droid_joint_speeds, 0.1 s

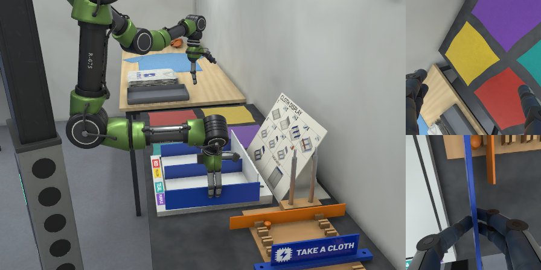R joints 22 -19 107 35 -89 89, 340 -270 118, -3 -9 -100, -36 -93 9, 0, tips 0 -7 145, 12 9 147, -12 9 146. L joints 19 41 60 0 -110 -1, 714 438 294, 48 16 -87, -82 -27 -50, 126, tips 0 75 145, 12 -74 147, -12 -74 147. Torso joints 837. Base. Camera -207 -1196 795, 44 80 -41, 87 -49 -2

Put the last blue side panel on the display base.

[-0.49, 0.06, -0.09, -0.02, 0.31, 0.38, 1.00, 0.000, 0.000, 0.000, 0.000, 0.000, 0.000, 0.000, 0.000, 0.000, 0.00, 0.00, 0.00, 0.00, 0.00, 0.00, 0.00, 0.000, 0.000, 0.000, 0.000, 0.000, 0.000, 0.000, 0.000, 0.000, 0.000, 0.000, 0.000, 0.00]
